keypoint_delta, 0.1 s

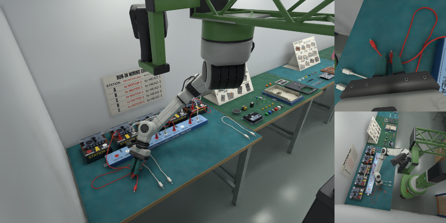R -210 776 682, -34 78 -53, -84 0 54, 17. Base. Camera 812, -3 53 85, 100 5 0

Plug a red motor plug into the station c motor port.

R498510501500501500500501500 B500500500
